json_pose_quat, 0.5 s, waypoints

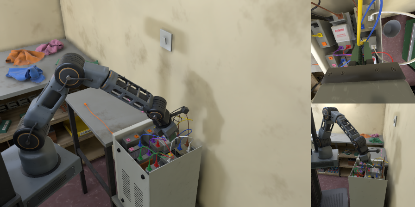R 432 -393 152, 38 -13 -92, -35 -94 -1, 9. Camera -425 -899 968, 69 47 -55, 57 -82 1
{"arm": {"position": [0.432, -0.393, 0.152], "rotation": [0.029, 0.963, -0.174, 0.204], "gripper": 0.009}}

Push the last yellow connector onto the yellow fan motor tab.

{"arm": {"position": [0.432, -0.395, 0.098], "rotation": [0.030, 0.963, -0.175, 0.204], "gripper": 0.000}}
